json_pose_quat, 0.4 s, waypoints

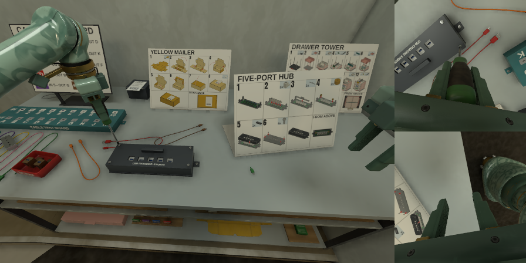R 377 -322 232, 0 0 -100, -100 0 0, 38. L 538 315 195, 0 1 -100, 76 65 1, 29. Base. Camera 176 4 466, 74 4 -68, 5 -100 0
{"right": {"position": [0.377, -0.322, 0.232], "rotation": [0.002, 0.706, -0.708, 0.000], "gripper": 0.038}, "left": {"position": [0.538, 0.315, 0.195], "rotation": [0.004, -0.421, -0.907, -0.005], "gripper": 0.029}, "base": [0.000, 0.000, 0.000]}

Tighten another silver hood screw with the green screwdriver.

{"right": {"rotation": [0.000, 0.704, -0.710, 0.000], "gripper": 0.037}, "left": {"position": [0.537, 0.314, 0.196], "rotation": [-0.003, 0.010, -1.000, -0.003], "gripper": 0.019}}
